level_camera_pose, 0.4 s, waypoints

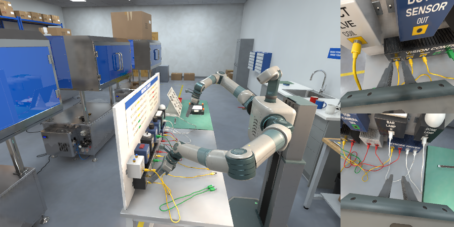R 149 567 1480, -34 94 4, 12 0 99, 30. L -98 717 858, -61 79 8, 14 1 99, 30. Base. Camera 1623, 0 35 94, 100 0 0
R537642620466594504512500599030 L476679465439579508514501599030 B500500500

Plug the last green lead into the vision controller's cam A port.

L492673471458590510551515585030
